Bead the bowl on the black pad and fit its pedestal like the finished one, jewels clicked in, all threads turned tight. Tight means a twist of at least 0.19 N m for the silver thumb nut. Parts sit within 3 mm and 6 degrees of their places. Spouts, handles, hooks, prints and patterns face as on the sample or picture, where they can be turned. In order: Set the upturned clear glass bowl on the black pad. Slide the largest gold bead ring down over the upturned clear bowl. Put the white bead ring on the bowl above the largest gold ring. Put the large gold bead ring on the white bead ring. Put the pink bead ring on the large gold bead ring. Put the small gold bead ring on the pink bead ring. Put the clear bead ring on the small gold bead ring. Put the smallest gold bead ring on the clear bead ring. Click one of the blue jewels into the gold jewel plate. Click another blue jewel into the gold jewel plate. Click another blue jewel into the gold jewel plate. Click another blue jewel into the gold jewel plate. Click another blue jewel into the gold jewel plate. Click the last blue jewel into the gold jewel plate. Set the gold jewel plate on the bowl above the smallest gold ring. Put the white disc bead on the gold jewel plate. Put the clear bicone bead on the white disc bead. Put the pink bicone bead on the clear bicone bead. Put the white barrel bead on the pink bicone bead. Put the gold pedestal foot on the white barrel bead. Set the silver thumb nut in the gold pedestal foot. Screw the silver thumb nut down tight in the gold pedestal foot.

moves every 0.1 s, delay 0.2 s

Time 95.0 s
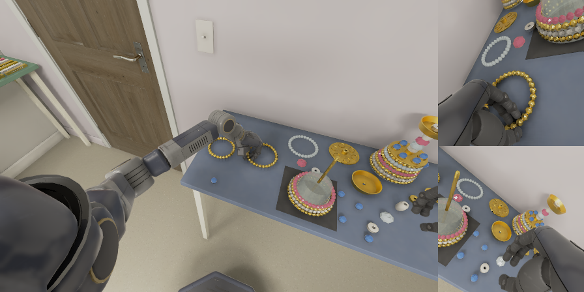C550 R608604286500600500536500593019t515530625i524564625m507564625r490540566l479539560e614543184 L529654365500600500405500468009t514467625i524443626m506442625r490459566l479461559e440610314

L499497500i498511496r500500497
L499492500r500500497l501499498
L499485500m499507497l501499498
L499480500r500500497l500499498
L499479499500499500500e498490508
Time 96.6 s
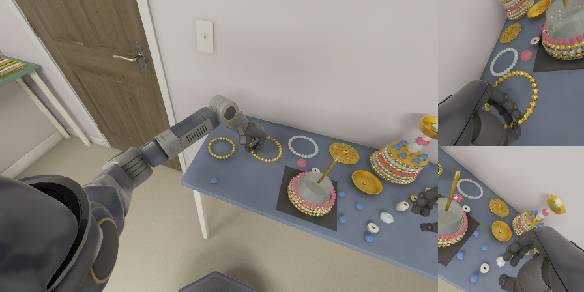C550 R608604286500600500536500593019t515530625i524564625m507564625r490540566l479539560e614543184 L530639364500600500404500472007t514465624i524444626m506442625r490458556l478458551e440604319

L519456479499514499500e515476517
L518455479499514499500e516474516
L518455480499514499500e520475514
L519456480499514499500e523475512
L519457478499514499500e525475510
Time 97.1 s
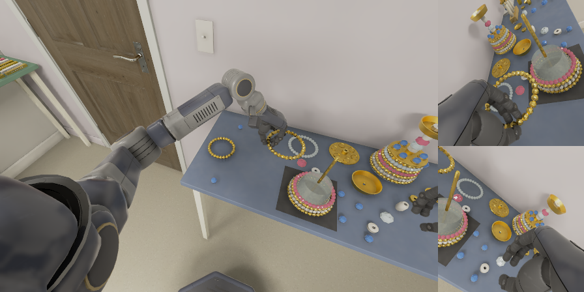C550 R608604286500600500536500593019t515530625i524564625m507564625r490540566l479539560e613543184 L541616353502600499400502497007t514465624i524444626m506442625r490458556l478458551e447593327

L521459477500514499500e527474508
L524464475500514499500e529476505
L526478473499513498500e530484501
L527499472499512499500e527495497
L521519479500509499500
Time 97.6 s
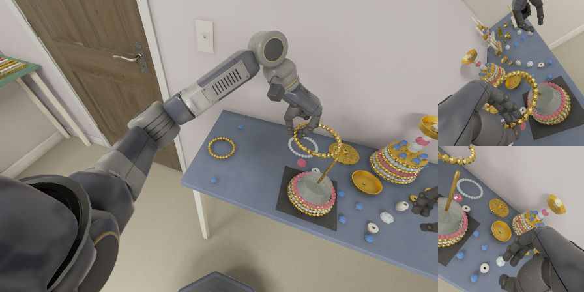C550 R608604286500600500536500593019t515530625i524564625m507564625r490540566l479539560e613543184 L552595342502600498402503521007t514465624i524444626m506442625r490458556l478458551e462579332

L509534490
L500541497
L498543500
L498543499
L499543499e494520492
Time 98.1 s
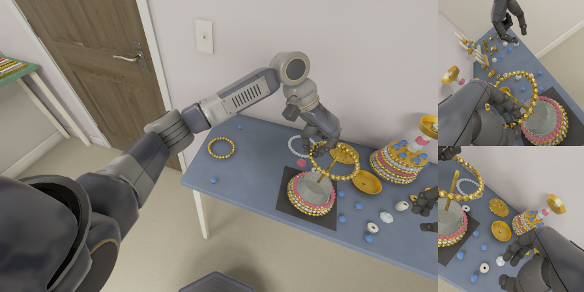C550 R608604286500600500536500593019t515530625i524564625m507564625r490540566l479539560e613542184 L562605331503600496407504536007t514465624i524444626m506442625r490458556l478458551e468584329

L499538499500500500500e495516493
L499531500e497513494
L498520500
L498508500
hold
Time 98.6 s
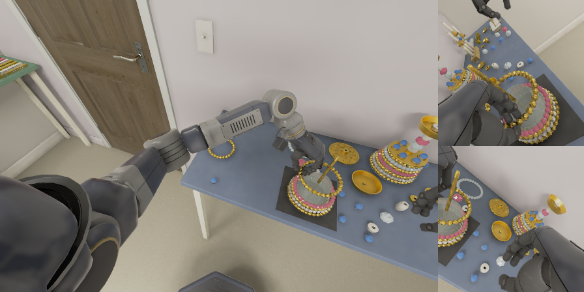C550 R608604286500600500536500593019t515530625i524564625m507564625r490540566l479539560e613543184 L562627331503600496407504536007t514465624i524444626m506442625r490458556l478458551e465595325

hold
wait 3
L498498499
hold
hold
L499499500
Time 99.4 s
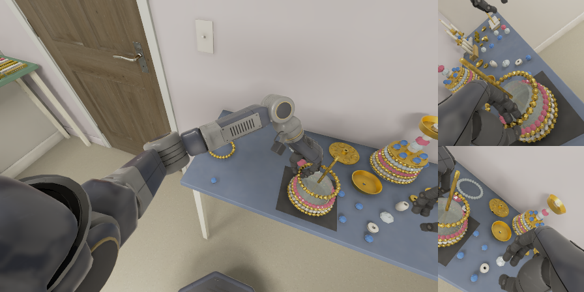C550 R608604286500600500536500593019t515530625i524564625m507564625r490540566l479539560e613542184 L562629331503600496407504536007t514465624i524444626m506442625r490458556l478458551e465596324

hold
hold
L499504499
L499508500499500499500t503486496i498508497m499506497
Lt501495499i499503499m500502499
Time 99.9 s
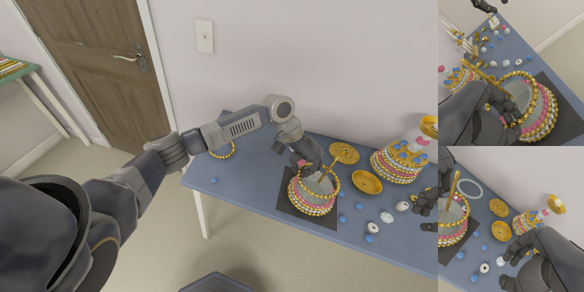C550 R608604286500600500536500593019t515530625i524564625m507564625r490540566l479539560e613542184 L562629332503600496407505536007t514465624i524444626m506442625r490458556l478458551e465596325

Lt500501500i500499500m500499500
Lt500502500i500498500m500498500
Lt500503500i500497500m500497500
Lt500504500i500496500m500496500
Lt500502500i500495500m500497500r500500501l500500501
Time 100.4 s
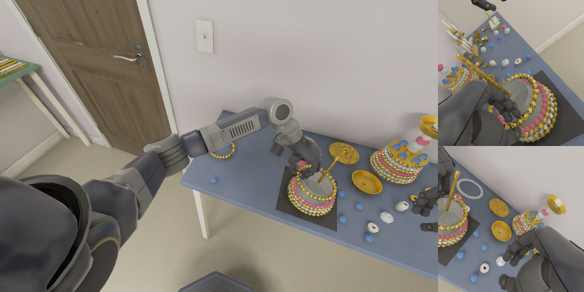C550 R608604286500600500536500593019t515530625i524564625m507564625r490540566l479539560e613542184 L562631332504600495407506536012t514468624i524441626m506440625r490458556l478458551e465597324

Lr500501502l501502503
Lt501500500r500502506l500501503
Lr500501504l501502505
Ll500500503
Lr500500502l500500503
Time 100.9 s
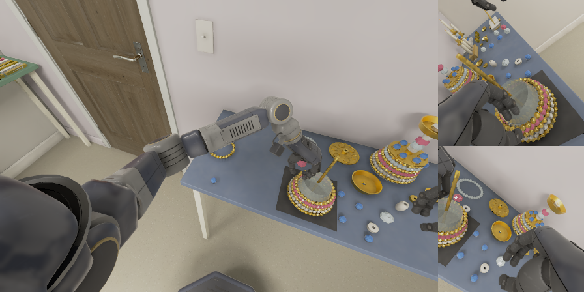C550 R608604286500600500536500593019t515530625i524564625m507564625r490540566l479539560e613542184 L562631332504600495407506536018t514470624i524436626m506437625r490459560l478460554e465597324

L498498499i499500499l500500502
Lr500500502
L499498500r500500502
L499498500r500500502l500500501
Lr500500502
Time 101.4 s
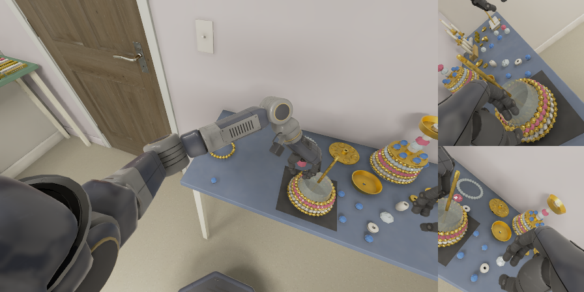C550 R608604286500600500536500593019t515530625i524564625m507564625r490540566l479539560e613542184 L562630332504600495407505536018t515470624i523436625m506437625r490459564l478460558e465597324

hold
Ll501501501
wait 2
L490491503
L481481506
L480473509
L484472512500498500500t500503500i500498500m500497500
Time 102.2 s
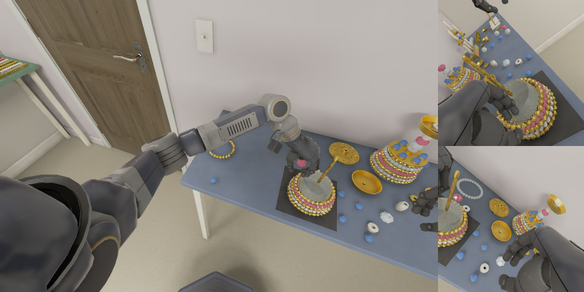C550 R608604286500600500536500593019t515530625i524564625m507564625r490540566l479539560e613542184 L559628333504600495407505536018t515470624i523436625m506437625r490459566l479461560e464597324

L494485515500492500500
L505501516500485501500t500502500
L511511518500482501500
L513515520501482501500e506499500
L513517521501482501500e507498500
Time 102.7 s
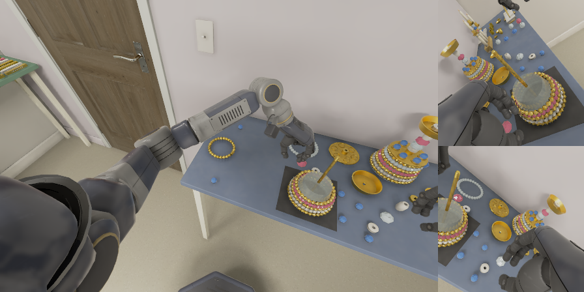C550 R608604286500600500536500593019t515530625i524564625m507564625r490540566l479539560e613542184 L557621341504600496402505521023t515473624i523434625m506434625r490459566l479461560e460594326

L512517522501482501500
L512516521501482501500
L513516521501482501500
L513516521501482500500
L513516521501482500500
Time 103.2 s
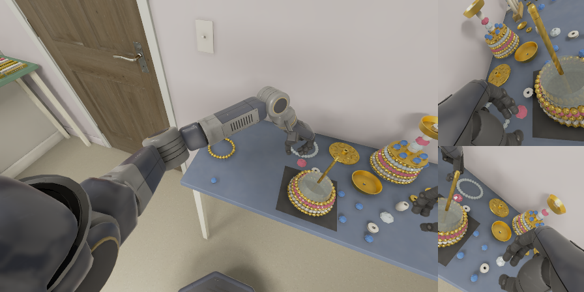C550 R608604286500600500536500593019t515530625i524564625m507564625r490540566l479539560e613542184 L564630353502600498401502486023t515473624i523434625m506434625r490459566l479461560e465593326

L513517521501482501500
L513516521501482501500
L512515521501483501500
L512514520501484500500
L510512515501486500500
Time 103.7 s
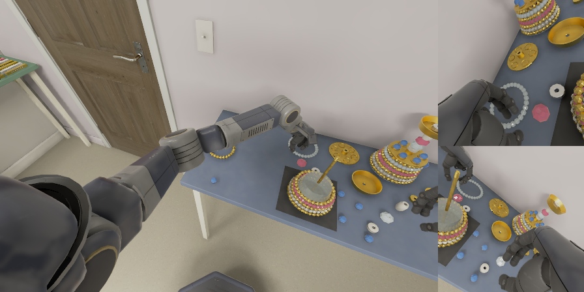C550 R608604286500600500536500593019t515530625i524564625m507564625r490540566l479539560e613542184 L572640366501600499412500453023t515473624i523434625m506434625r490459566l479461560e475592324

L506508511501490500500
L502503506501495500500
hold
hold
hold
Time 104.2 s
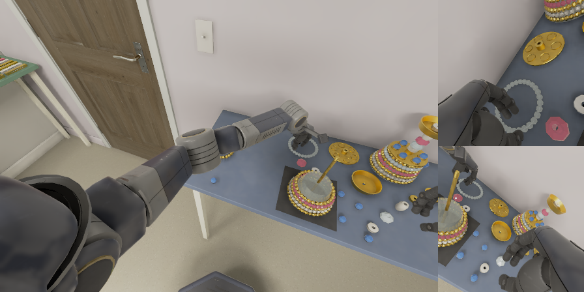C550 R608604286500600500536500593019t515530625i524564625m507564625r490540566l479539560e613542184 L577645372500600500422500438023t515473624i523434625m506434625r490459566l479461560e486589321

hold
L499500499
L499500498
hold
hold
hold
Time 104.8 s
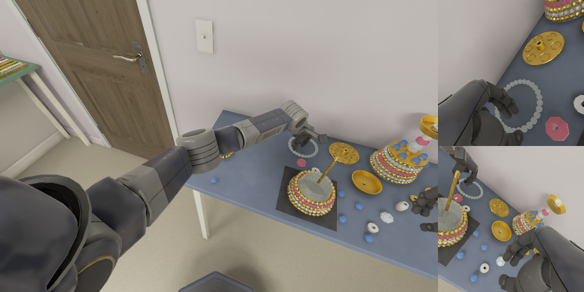C550 R608604286500600500536500593019t515530625i524564625m507564625r490540566l479539560e613542184 L577645372500600500422500438023t515473624i523434625m506434625r490459566l479461560e486589321

L498508499
L498517499
L498519499
L498516499
L499509499
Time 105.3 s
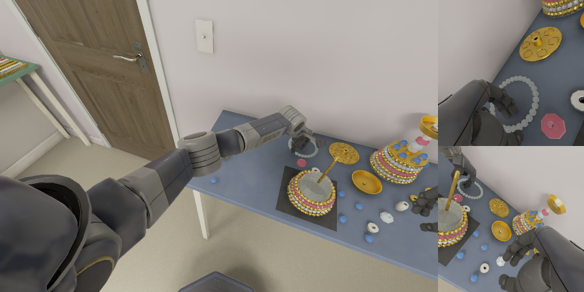C550 R608604286500600500536500593019t515530625i524564625m507564625r490540566l479539560e613542184 L576650372500600500422500438023t515473624i523434625m506434625r490459566l479461560e486590320

L499502499
hold
Lt500495500i500503500m500504500
Lt500494500
Li500504500m500504500
Lt500495500i500504500m500504500
